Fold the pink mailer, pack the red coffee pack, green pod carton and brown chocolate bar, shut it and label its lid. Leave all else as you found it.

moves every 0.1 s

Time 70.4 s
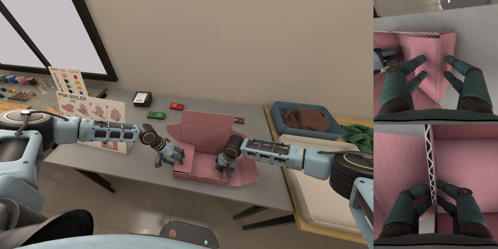C549 R549668319500600501401500517000t518493629i519505630m481506629r481494630e600575274 L490651322547588494414547517035t518525631i519474631m481473631r481525631e403565299

L504509497512498522500e527486521
L503510497513498521500i500502500r500499500
L503512498515497520500m500502499
L502515498516497519500t500499499i500502500m500503499
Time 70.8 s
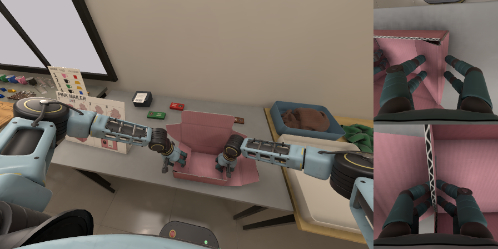C549 R549667319500600501401500517000t518493629i519505630m481506629r481494630e600575274 L491654321526596509405523520035t518525631i519474631m481474632r481525631e412561305

L501519498517496517500i500503500m500502499
L499523498518496514500
L499526497519496511500i500504500
L499526497518497508500t500496501i500501500m500505500r500495500
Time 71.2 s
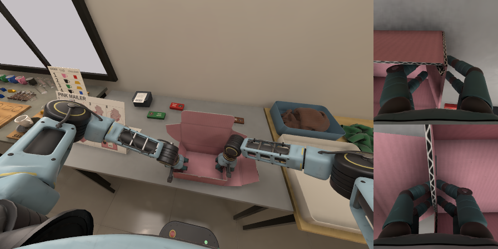C549 R549667319500600501401500517000t518493629i519505630m481506629r481494630e599575274 L490662321510595529402504519034t518524630i519474631m481476631r481525631e421566308

L498518498513498505500
L497510499t500496500r500495500
L496503500t500495500m500499500r500495500
L495501500501500500500t500494500r500495500
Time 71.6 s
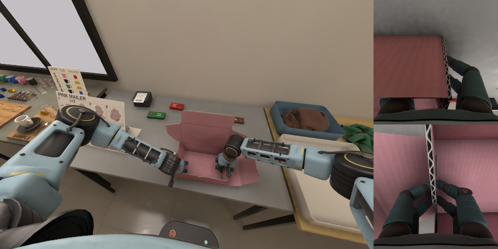C549 R549667319500600501401499517000t518493629i519505630m481506630r481494630e599575274 L489665321506592538402500518030t518518631i519473631m481477631r481519631e424570308

L495500500i500501500r500495500
L495500501r500495500
L495500501t500501500i500502500m500501500r500495500
L495500501i500502499m500501500r500495500
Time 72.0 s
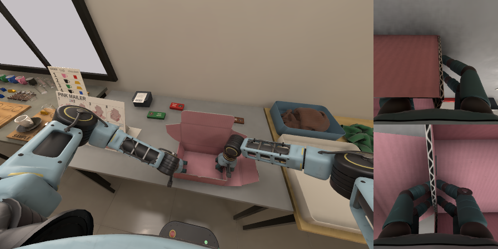C549 R549667319500600501401499517000t518493629i519505630m481506629r481494630e599575274 L488665321507592538402500518029t518516631i519470632m481474632r481514631e423570308

L495500501i500502499r500495500
Li500502499r500495500
Li500501500m500502500r500495500
Lt500494498i500509498m500510497r500492497
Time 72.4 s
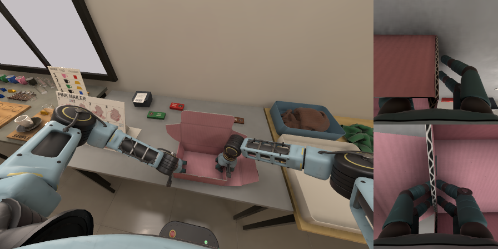C549 R549667319500600501401499517000t518493629i519505630m481506629r481494630e599575274 L487665321507592538402500518033t518517631i519468632m481472632r481510632e422570308

Lt500482492i500528491m500529489r500476486
Lt500473485i500544480m500544477r500464472
Lt500476485i500545476m500545473r500461468
Lt500481488i500536481m500539476
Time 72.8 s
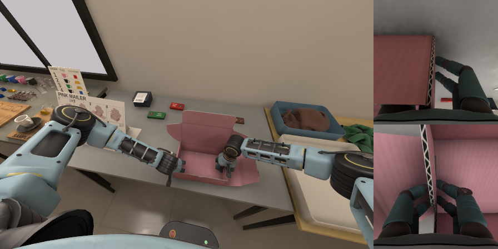C549 R549667319500600501401500517000t518493629i519505630m481506629r481494630e600575274 L487665321506592538402500517004t518504626i519484628m481484629r481503628e422570307

Lt500484490i500529485m500534478r500466472
Lt500487493i500523489m500528484r500472479
L504500498t500495498i500509497m500512496r500488494
L505500498t500501500i500499500m500499500r500501500
L507500498t500503500i500497500m500497500r500503500
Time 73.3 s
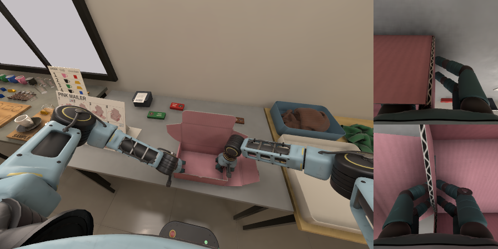C549 R549667319500600501401500517000t518493629i519505630m481506629r481494630e600575274 L487665321506592538401500517005t518505626i519483628m481483630r481505629e422570307

L508500498t500504500i500496500m500495500r500504500
L508500499t500516502i500487501m500488500r500518500
L508500499t500519503i500484502m500488501r500521500e508498503
L507500499t501521503i500482502m500493501r500521500e509498503
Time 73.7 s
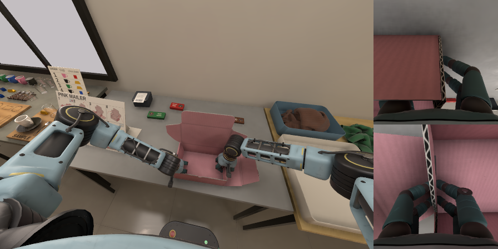C549 R549667319500600501401500517000t518493629i519505630m481506629r481494630e600575274 L489665321507592538402500517025t518516628i519475629m481476630r481516630e424570308

L506500499t500502502i500493502m500503501r500501501e506499502
L502500499t500497501m500504501r500498501
L499500500t500496500i500500501m500499500r500496501
L496499500t500495500r500496500
